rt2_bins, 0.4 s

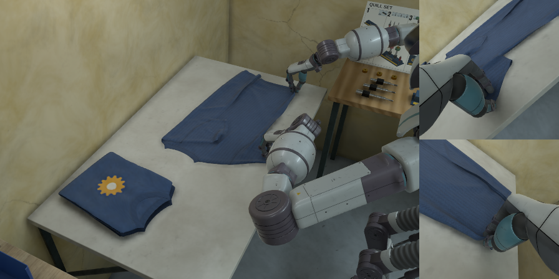R 644 -462 830, 1 0 -100, 100 -7 1, 0, tips 20 47 154, 28 64 155, 6 61 154. L 572 19 821, 1 0 -100, -97 23 -1, 16, tips 22 -41 153, 30 -78 154, 6 -77 154. Base. Camera 253 1228 1989, 34 -67 -66, -90 -44 -1

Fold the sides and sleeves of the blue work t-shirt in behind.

0 128 128 128 128 128 128 255 128 128 128 128 128 128 128 128 128 128 128 128 128 128 128 242 128 125 128 128 131 128 128 132 128 128 128 128
